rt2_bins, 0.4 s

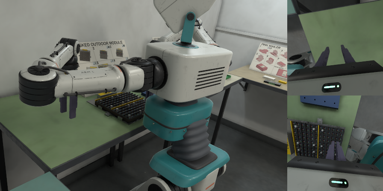R 286 -70 78, 0 -1 -100, -99 -14 0, 8. L 300 360 91, 0 0 -100, 99 14 0, 50. Base. Camera -501 755 551, 66 -65 -38, -66 -74 13

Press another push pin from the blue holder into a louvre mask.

0 114 151 119 128 128 128 255 128 128 128 128 128 128 156 128 128 128
